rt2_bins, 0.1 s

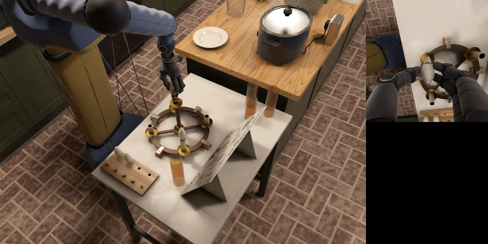R 550 -66 166, 1 0 -100, 95 -31 1, 24, tips 0 -24 177, 15 22 178, -15 22 178. Base. Camera 1180 -1000 1255, -34 54 -77, 88 46 -7

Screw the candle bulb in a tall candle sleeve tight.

0 128 128 128 128 128 92 216 128 128 128 128 129 128 128 129 128 128 128 128
